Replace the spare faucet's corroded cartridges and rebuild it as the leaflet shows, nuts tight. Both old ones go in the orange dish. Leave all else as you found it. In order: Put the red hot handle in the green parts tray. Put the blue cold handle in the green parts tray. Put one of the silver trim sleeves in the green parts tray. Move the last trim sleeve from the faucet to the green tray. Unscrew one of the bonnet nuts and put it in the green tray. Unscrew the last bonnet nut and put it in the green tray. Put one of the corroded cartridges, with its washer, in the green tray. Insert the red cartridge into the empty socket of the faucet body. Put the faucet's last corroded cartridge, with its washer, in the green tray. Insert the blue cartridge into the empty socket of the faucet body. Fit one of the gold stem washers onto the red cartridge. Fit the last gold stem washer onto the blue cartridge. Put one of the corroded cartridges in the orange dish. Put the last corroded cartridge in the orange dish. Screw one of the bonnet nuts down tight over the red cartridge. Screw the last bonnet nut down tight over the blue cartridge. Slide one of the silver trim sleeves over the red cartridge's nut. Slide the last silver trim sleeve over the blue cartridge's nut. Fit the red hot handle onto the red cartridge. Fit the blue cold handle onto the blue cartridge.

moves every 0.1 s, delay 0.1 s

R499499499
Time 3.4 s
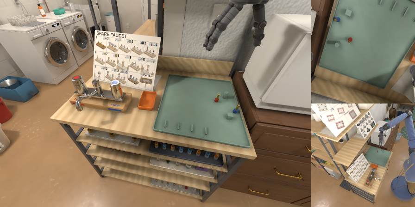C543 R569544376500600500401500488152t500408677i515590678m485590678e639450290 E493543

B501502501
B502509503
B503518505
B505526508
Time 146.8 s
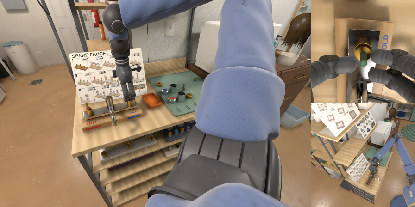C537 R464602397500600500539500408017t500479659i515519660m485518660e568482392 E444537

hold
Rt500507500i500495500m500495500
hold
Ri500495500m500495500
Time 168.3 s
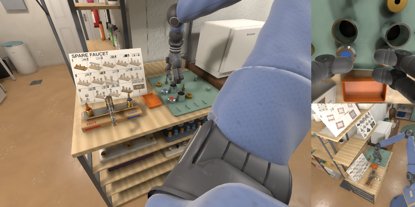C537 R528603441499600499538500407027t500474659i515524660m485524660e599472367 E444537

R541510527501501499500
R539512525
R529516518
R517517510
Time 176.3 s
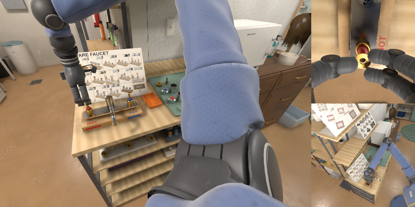C537 R420596379500600500539500408010t500481659i515515660m485512660e523472391 E444537

R501504499
R501504499
R500504498
R500503498
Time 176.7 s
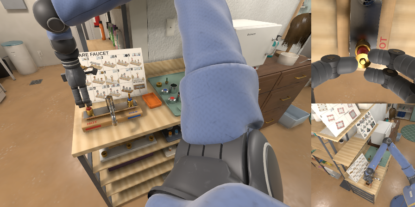C537 R420598379500600500539500408010t500481659i515515660m485512660e523473391 E444537

R500503499
R501504499
R501504498
R500503498
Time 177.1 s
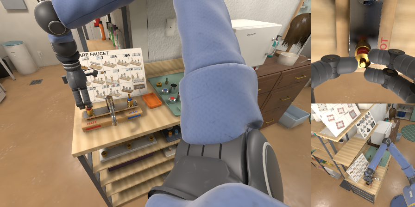C537 R420600379500600500539500408010t500481659i515515660m485512660e522473392 E444537

R500503498
R500504499
R500504499
R500503499
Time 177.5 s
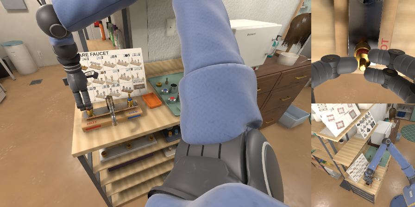C537 R420602379500600500539500408010t500481659i515515660m485512660e521474393 E444537

R500503498
R501503498
hold
hold
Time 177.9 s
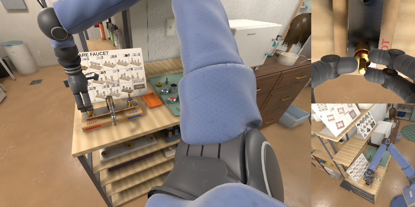C537 R420604379500600500539500408010t500481659i515515660m485512660e521475393 E444537

hold
R500499499t500501499i500498499m500500501
Rt500501500i500499500m500499500
Rt500498500i500502500m500502500
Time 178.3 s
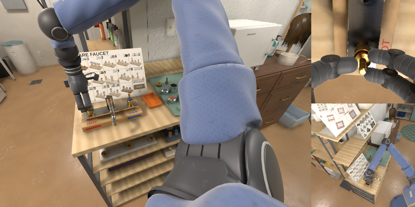C537 R420604379500600500539500408010t500481659i515515660m485512660e521475393 E444537

Rt500497500i500503500m500503499
R500497498t500495500i500505500m500505500
R500494498t500493500i500507500m500510500
R500485498t500496499i500506500m500509500
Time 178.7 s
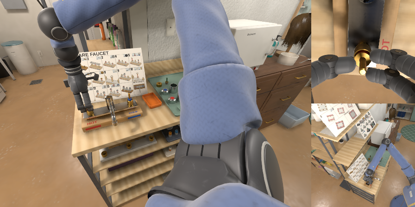C537 R420604379500600500539500408017t500477659i515519660m485516660e521475393 E444537

R501475499
R503468501m500503500e513492496
R507467504
R519476514
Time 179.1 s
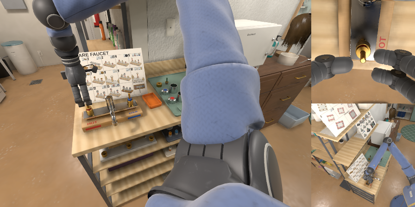C537 R421594379500600500539500408027t500474658i515524660m485524660e524472391 E444537

R530487524
R538496531
R541499533e542517509
R542501533e542517507
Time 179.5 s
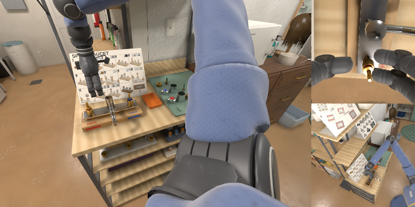C537 R434589391500600499539500408027t500474658i515524660m485524660e538472391 E444537

R541502533e537504497
R541502533501501499500e534499492
R541502534e531495489
R541504534e530500492
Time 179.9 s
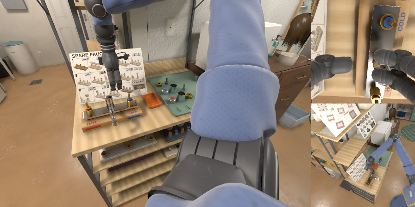C537 R451590405499600499538499408027t500474658i515524660m485524660e556476391 E444537

R542504535
R542505536e527505495
R541505535e521497490
R540503535e520500492
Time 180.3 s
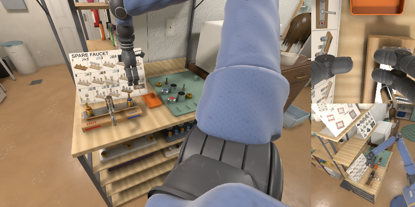C537 R469593421499600499538499408027t500474658i515524660m485524660e569478388 E444537

R540503535e521509497
R541504536e520512500
R540505536501501499500e517511500
R539506537e514510500
